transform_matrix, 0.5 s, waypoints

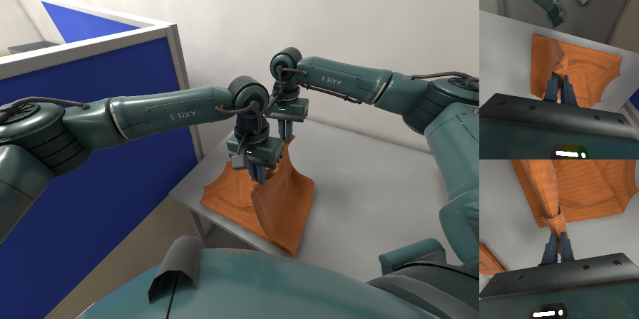R 487 -271 216, -13 -13 -98, 71 68 -18, 8. L 355 -136 215, -13 -13 -98, 70 69 -19, 8. Base. Head -15 46. Camera 107 -21 563, 67 -18 -72, -26 -97 0
right matrix: -0.696 0.706 -0.130 0.487 0.718 0.683 -0.131 -0.271 -0.003 -0.184 -0.983 0.216; gripper: 0.008
left matrix: -0.702 0.701 -0.129 0.355 0.712 0.689 -0.133 -0.136 -0.005 -0.185 -0.983 0.215; gripper: 0.008
base: 0.000 0.000 0.000
head: -0.263 0.802

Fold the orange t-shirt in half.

right matrix: -0.695 0.702 -0.155 0.508 0.719 0.679 -0.150 -0.251 0.000 -0.216 -0.976 0.175; gripper: 0.005
left matrix: -0.702 0.695 -0.152 0.377 0.712 0.686 -0.152 -0.116 -0.001 -0.215 -0.977 0.174
